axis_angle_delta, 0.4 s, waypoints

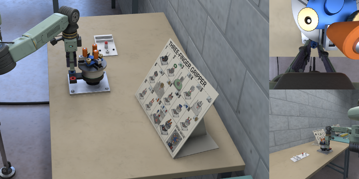R 591 -9 94, 0 0 -100, 26 -97 0, 22. Base. Camera 982 -1629 1139, -5 81 -58, 100 8 3

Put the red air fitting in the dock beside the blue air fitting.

position: 0.0 0.3 6.2; rotation: 0.98 0.18 -0.03 0.1
base: 0.0 0.0 0.0
